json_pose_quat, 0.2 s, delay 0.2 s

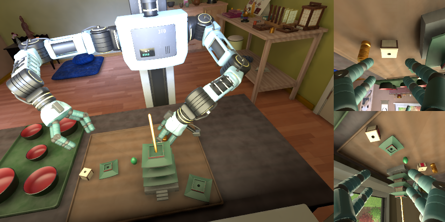R 500 -304 170, 36 50 -79, -82 58 0, 64, tips 18 -40 131, 19 40 131, -19 40 131, -19 -39 131. L 477 -39 84, -23 -57 -79, 92 -39 1, 53, tips 18 35 131, 19 -35 131, -19 -34 131, -19 34 131. Base. Camera 943 -47 567, -78 6 -62, 14 99 -8
{"right": {"position": [0.500, -0.304, 0.170], "rotation": [0.292, -0.435, 0.838, 0.149], "gripper": 0.064, "thumb": [0.018, -0.040, 0.131], "index": [0.019, 0.040, 0.131], "middle": [-0.019, 0.040, 0.131], "ring": [-0.019, -0.039, 0.131]}, "left": {"position": [0.477, -0.039, 0.084], "rotation": [0.183, 0.788, 0.522, -0.270], "gripper": 0.053, "thumb": [0.018, 0.035, 0.131], "index": [0.019, -0.035, 0.131], "middle": [-0.019, -0.034, 0.131], "ring": [-0.019, 0.034, 0.131]}, "base": [0.000, 0.000, 0.000]}

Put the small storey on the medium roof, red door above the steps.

{"right": {"gripper": 0.063, "index": [0.019, 0.039, 0.131], "middle": [-0.019, 0.039, 0.131]}, "left": {"position": [0.473, -0.050, 0.062], "rotation": [0.178, 0.788, 0.524, -0.270], "gripper": 0.045, "thumb": [0.018, 0.032, 0.131], "index": [0.019, -0.031, 0.131], "middle": [-0.019, -0.032, 0.131], "ring": [-0.019, 0.031, 0.131]}}
